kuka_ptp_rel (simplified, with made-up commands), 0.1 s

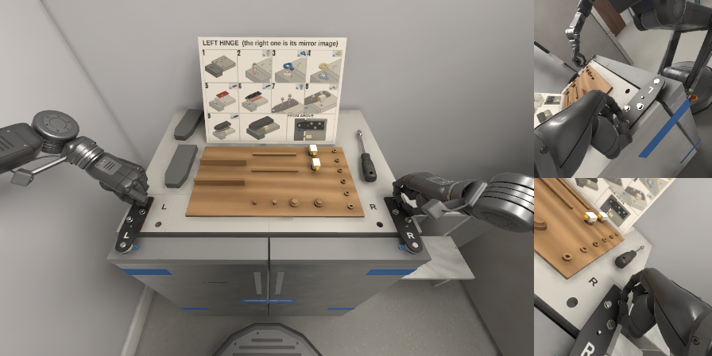R joints 100 87 -109 126 52 -43 45, 436 -340 6, 10 2 -99, 98 18 10, 0, tips 13 35 107, 19 55 109, 7 45 62, -10 43 56, -22 42 51. L joints 100 64 -109 81 138 -80 -102, 438 329 6, -3 -10 -99, 32 94 -11, 0, tips 20 -36 106, 18 -57 109, 6 -45 63, -10 -43 56, -22 -42 51. Torso joints 223. Base. Head 0 43. Camera 128 0 467, 65 0 -76, 0 -100 0

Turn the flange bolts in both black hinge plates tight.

R: PTP_REL {A1 0.25, A2 0.43, A3 0.26, A4 -0.54, A5 2.74, A6 1.17, A7 -4.12}
R: SET_thumb({thumb_x 1.2, thumb_y -1.1, thumb_z 0.0})
R: SET_index({index_x 0.3, index_y 1.9, index_z 0.0})
L: PTP_REL {A1 0.59, A2 1.01, A3 0.06, A4 1.44, A5 -0.43, A6 1.13, A7 1.97}
L: SET_thumb({thumb_x 0.0, thumb_y 2.1, thumb_z 0.1})
L: SET_index({index_x 0.0, index_y -1.9, index_z 0.1})
